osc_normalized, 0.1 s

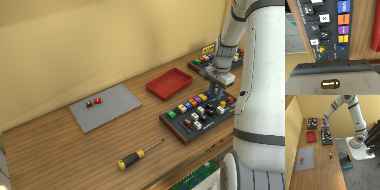R 426 -339 923, 0 0 -100, 100 -1 0, 26. Base. Camera 3 267 1541, 65 -38 -66, -55 -83 -6

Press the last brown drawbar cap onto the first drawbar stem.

[0.094, 0.132, 0.002, -0.001, 0.001, -0.007, 0.52, 0.000, 0.000, 0.000]
